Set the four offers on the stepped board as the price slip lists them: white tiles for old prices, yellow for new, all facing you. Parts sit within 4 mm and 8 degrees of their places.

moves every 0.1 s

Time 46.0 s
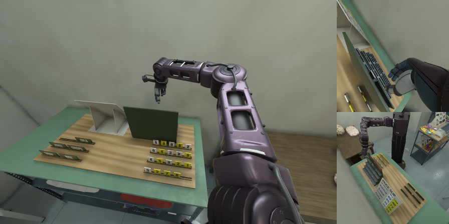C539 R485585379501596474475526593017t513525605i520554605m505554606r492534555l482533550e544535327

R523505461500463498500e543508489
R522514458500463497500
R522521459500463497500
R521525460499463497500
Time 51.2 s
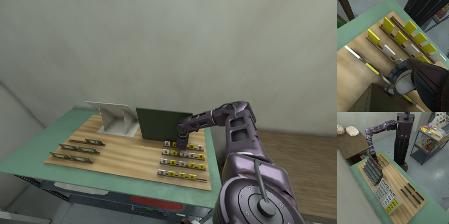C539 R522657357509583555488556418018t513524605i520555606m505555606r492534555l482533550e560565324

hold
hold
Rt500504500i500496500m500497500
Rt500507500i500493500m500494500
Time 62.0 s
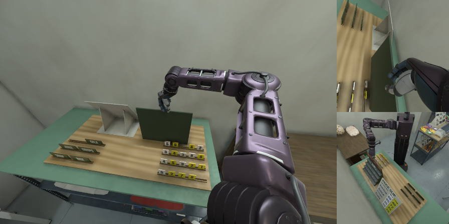C539 R495591362519597488433522571016t512525605i520554605m505553606r491534555l482533550e563540321

R509526463499464499500t500499500i500501500m500501500
R508529467498464499500
R508531470498464499500m500501500
R508533474498464498500
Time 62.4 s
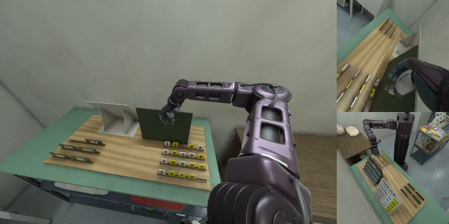C539 R499601350524597497408524531018t512524605i520554605m505554606r491534555l482533550e570547318

R508534477499464498500
R507534481499464498500e500508501
R506534484499464498500e495506504
R506534487499464497500e492507506
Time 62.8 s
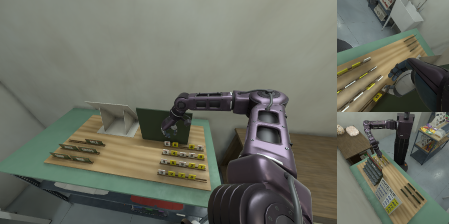C539 R502613343526596507404526490018t512524605i520555605m505554606r491534555l482533550e570551318

R506533491499464497500e491511507
R506532494500464498500
R505531497500464498500
R505531499500464498500
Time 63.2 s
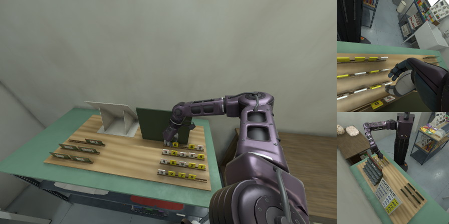C539 R505628340522596520424529442018t512524605i520555605m505554606r491534555l482533550e566554321

R504530501500463498500
R504530503500464499500
R503529505501466499500e480510509
R503528505501469499500e480510508
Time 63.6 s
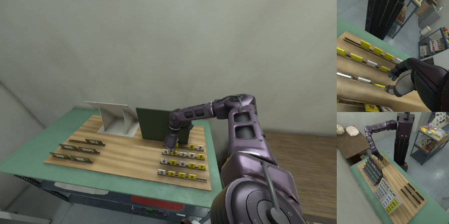C539 R506640342512595528460530413018t512524605i520555605m505554606r491534555l482533550e558559325

R502526505501475500500e482509507
R502523503500483500500
R501516502500490500500
hold
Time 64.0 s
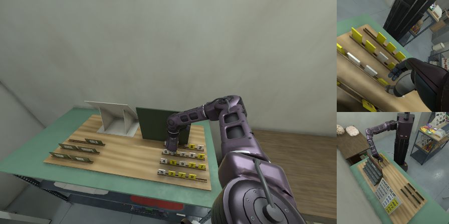C539 R507648344505595530484530406018t512524605i520555605m505554606r491534555l482533550e552562327

R500502499
R499500498501500500500
hold
R500499499
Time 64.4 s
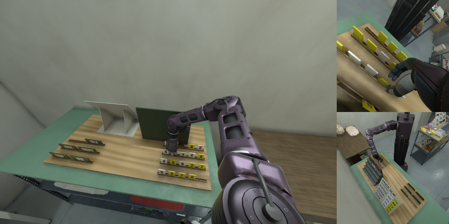C539 R507649344504595531485531406018t512524605i520555605m505554606r491534555l482533550e552562327

R500500500
R500506500
R499514500
R499518500
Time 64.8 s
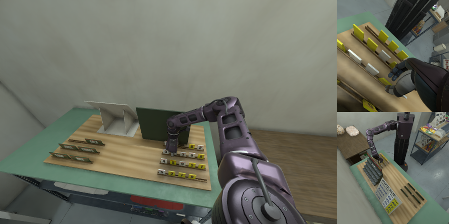C539 R507652344504595531485531406018t512524605i520555605m505554606r491534555l482533550e551563327

R500517500
R500511499
hold
hold
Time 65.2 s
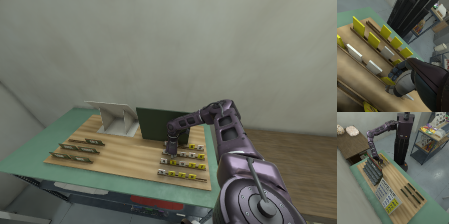C539 R507657344505595531485531406018t512524605i520555605m505554606r491534555l482533550e549566328

Rt500506500i500496500m500495500
Rm500494500
Rt500506500i500495500m500494500
Rt500505500i500495500m500494500
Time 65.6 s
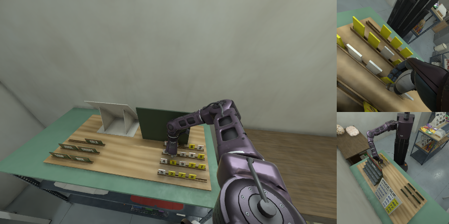C539 R507657344504595531485531406008t512529605i520551605m505549606r491534555l482533550e549566328

Rt500505500i500495500m500494500
Rt500505500i500495500m500494500
R500499499t500501499i500495500m500499499
R500493499t501506498i499499499m500496498
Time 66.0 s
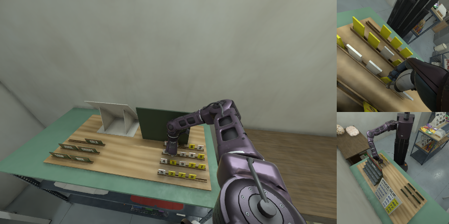C539 R507656344504595531485531406002t512531605i521546606m506546607r491534555l482533550e549566328

R499485499t501511497i499498499m499494497r500500499l501500498
R499475497t501514496i499497498m499493497r500500497
R499469495t501512496i499496498l501500498e510483498
R499471494i498494497m499493496r500500498l501500498
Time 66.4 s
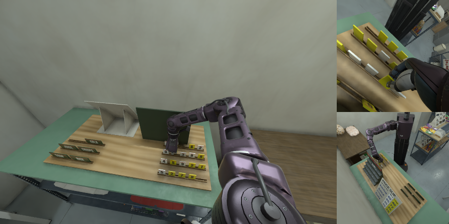C539 R507649344504595531485531406000t513533605i520547605m505545606r491534553l482533548e553562327

R499477495r500500498l501500498
R499487497i499494498r500500498l500500498
hold
R500499499r500500498l500500498
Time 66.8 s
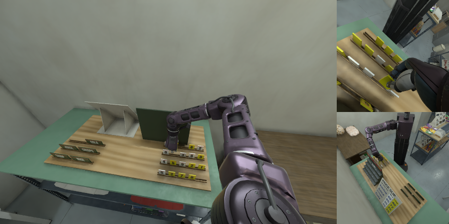C539 R506643343504595531485531406000t513533605i520546605m505545606r492534551l482533546e555560326

hold
hold
Rt500511496r500501498l500501499
hold
hold
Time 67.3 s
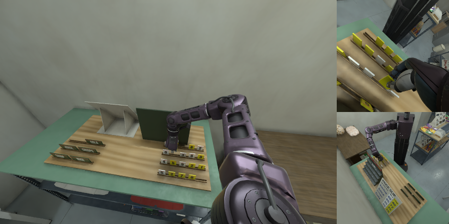C539 R506643343504595531485531406000t512533605i520546605m505545606r492535548l482534544e555560326

hold
R499492499500504500500m500493497r500501499l500501499
R498483500500509500500
R496475501500516500500
R493472502500523500500
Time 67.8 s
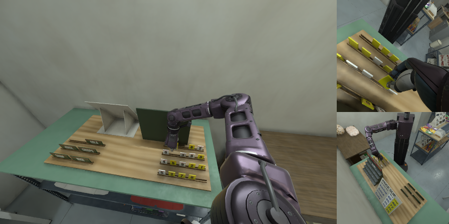C539 R506638343508595530475531408000t512533605i520546605m505545606r492536547l482535543e557558325

R491470503500530501500
R490468503500533501500
R490467504500535501500e511488494
R489466505500536501500e509487495
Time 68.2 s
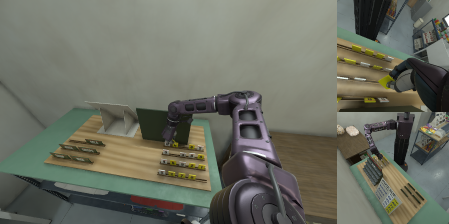C539 R503626345518595524439531427000t512533605i520546605m505545606r492536547l482535543e561554324

R488466506500536501500e508487495
R487464507500537501500
R486462508500537501500
R485460509500536501500
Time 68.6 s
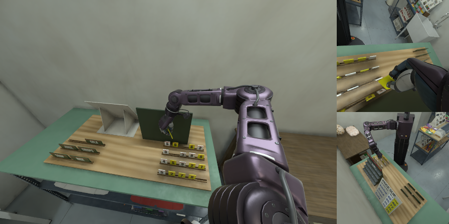C539 R498611347526596513411529465000t512533605i520546605m505545606r492536547l482535543e563548322

R484459512500536501500
R483459514500536501500
R482460518500536501500e489480502
R482462522500537501500e484478503
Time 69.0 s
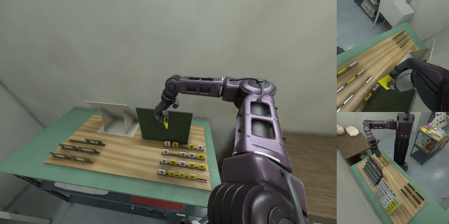C539 R492596353528596499405528511000t512533605i520546605m505545606r492536547l482535543e561543322

R482466527500537501500
R482472531500536500500
R482477537500536500500
R482483540500536499500
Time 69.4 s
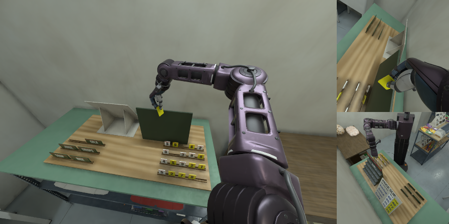C539 R485584365524596485421528554000t512533605i520546605m505545606r492536547l482535543e551535325

R483491541500536499500e459489508
R483499540499536499500e456494507
R483510536499536500500e455502507
R482521530499536501500e457510506
